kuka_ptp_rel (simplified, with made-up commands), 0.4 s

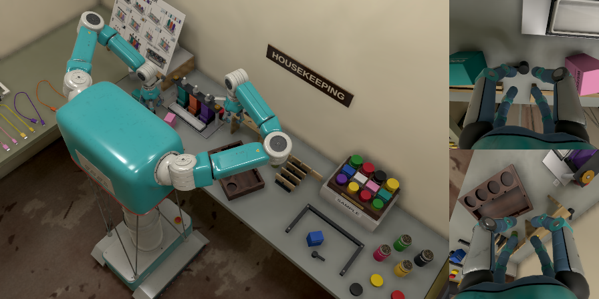R joints 82 55 -58 112 98 -100 82, 413 -184 254, 1 0 -100, 99 -12 1, 34, tips 0 -24 123, 23 0 123, 0 24 123, -24 0 123. L joints 81 64 -97 129 -103 66 42, 335 229 65, 0 0 -100, 75 -67 0, 35, tips 0 24 123, 24 0 123, 0 -24 123, -25 0 123. Torso joints 431. Base. Camera -421 -791 1545, 44 34 -83, 65 -76 4

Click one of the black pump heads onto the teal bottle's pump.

R: PTP_REL {A1 -6.78, A2 18.56, A3 6.34, A4 9.42, A5 5.08, A6 0.28, A7 -9.50}
R: GRIP(35.4)
L: PTP_REL {A1 -1.19, A2 -0.72, A3 -0.50, A4 -0.74, A5 -1.50, A6 -0.58, A7 0.24}
L: GRIP(34.8)
